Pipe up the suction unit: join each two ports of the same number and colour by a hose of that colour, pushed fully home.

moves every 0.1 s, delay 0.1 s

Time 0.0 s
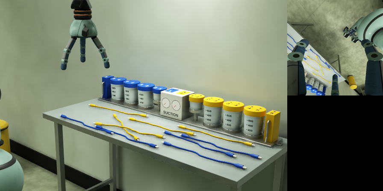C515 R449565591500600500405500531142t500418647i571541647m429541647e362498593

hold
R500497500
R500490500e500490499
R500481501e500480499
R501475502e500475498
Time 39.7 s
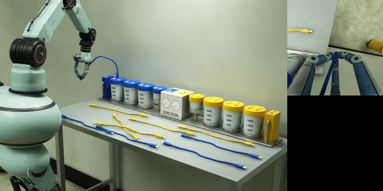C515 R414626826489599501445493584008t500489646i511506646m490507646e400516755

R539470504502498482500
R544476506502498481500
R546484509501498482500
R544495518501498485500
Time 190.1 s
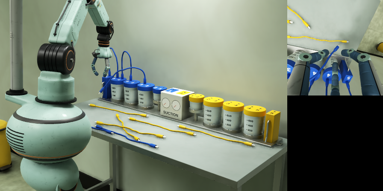C515 R443619788493600498445498583039t500473647i523514646m476514647e432511716

hold
hold
hold
R499508502500502501500
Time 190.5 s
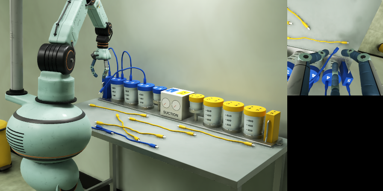C515 R443620787493600498445497583039t500473647i523514646m476514647e432511716

R499517505500504503500
R500524508501506504500
R501527509501506504500
R502528507501505503500
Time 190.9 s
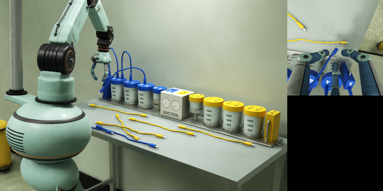C515 R442628790488599499451495587039t500473647i523514646m476514647e434517721

R503528505501503502500
R503523503
R502516502
R501508500
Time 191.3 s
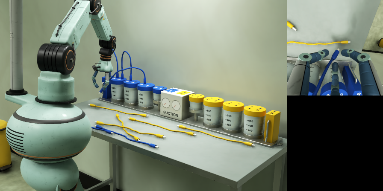C515 R443638792486599501454493588039t500473647i523514646m476514647e436524725

R501503500
hold
hold
hold
R500501500501501501500t500512500i490494500m510494500
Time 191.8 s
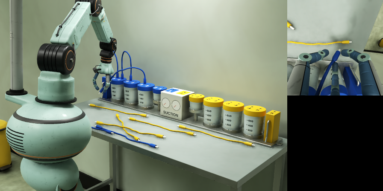C515 R444640792486599501454493588039t500473647i523514646m476514647e436524725

R501503501
Rt500513500i490494500m511493500
Rt500505498i495497498m506496497
R500500500500500501500t500517491i479488487m521488486
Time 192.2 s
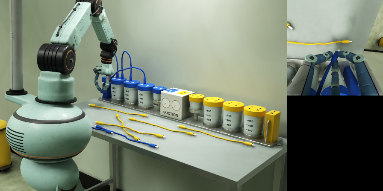C515 R444641793485599502455492589014t500486647i514508647m487508647e437524725

R500500500500500503500t500507497i492495496m509495496
R501501500500500507500t500521489i476486483m525486483
R502501500500500510500t500532477i463479465m537478465
R501501500500500508500t500536471i459477456m541476455
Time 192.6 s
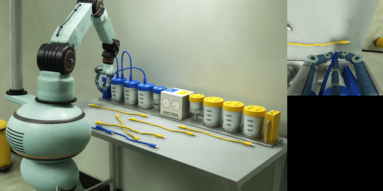C515 R444641793476597502456488589009t500489645i511507645m489507645e440526726

Rt500535472m540476456
hold
hold
Rt500533473
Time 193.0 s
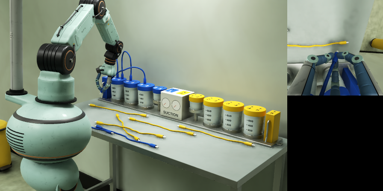C515 R444641793473596502456486589008t500490645i511507645m489507645e440527726

hold
hold
R508487499500499496500
R516473498500497492500
R522463497500496489500
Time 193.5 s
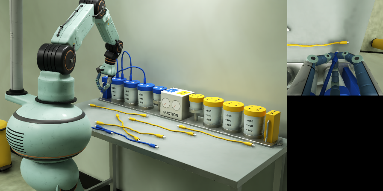C515 R446637792477597502454488588008t500490644i511507645m489507645e440523724

R528460497500496486500
R535463499500496485500
R541469501500495484500
R545478504499495484500
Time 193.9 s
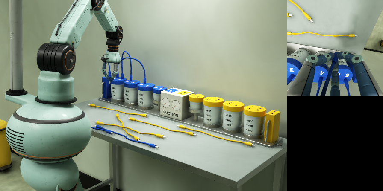C515 R460621791497600501447498585008t500490644i511507645m489507645e439515718

R548485509499496485500
R547496517500496487500
R542504525500497489500
R532508524500498493500
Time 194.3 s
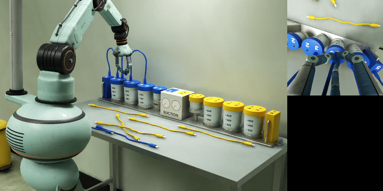C515 R481616796518598501443510581008t500490644i511507645m489507645e443522722

R522508518500499495500
R511504509
R503501504
R501500501
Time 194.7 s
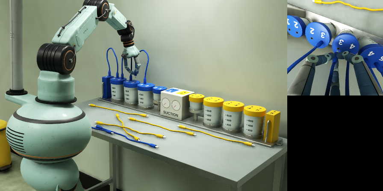C515 R489618803523597500443513581008t500490644i511507645m489507645e445530725

hold
hold
hold
R499503499501499501500
R498506497
